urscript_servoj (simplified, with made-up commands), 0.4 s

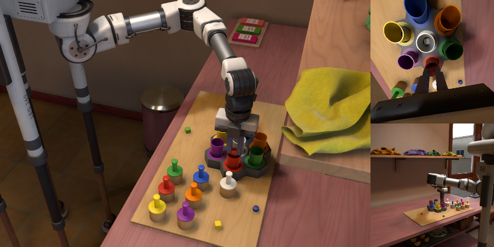R joints -42 96 95 100 85 84 32, 753 -75 103, 1 0 -100, 100 0 1, 16. Torso joints 663. Base. Camera 895 -938 888, -25 74 -62, 95 32 0
servoj([-0.7245, 1.6838, 1.6579, 1.7474, 1.4793, 1.4607, 0.5529])
rq_move(218)
set_torso([0.663])
set_base([0.000, 0.000, 0.0000])

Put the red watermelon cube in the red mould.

servoj([-0.7247, 1.6792, 1.6628, 1.7489, 1.4860, 1.4551, 0.5515])
rq_move(190)
